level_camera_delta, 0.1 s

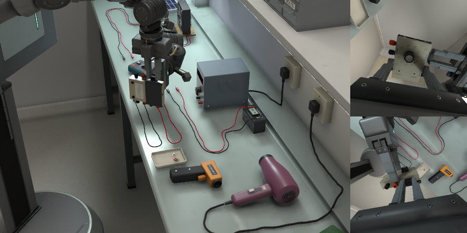R -81 794 1421, 0 100 0, 92 0 -39, 18. L -106 854 1453, -40 2 -91, 1 -100 -3, 75. Camera 1051, -1 55 83, 100 2 0

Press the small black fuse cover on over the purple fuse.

R498512500500501500482 L500495500497500499490
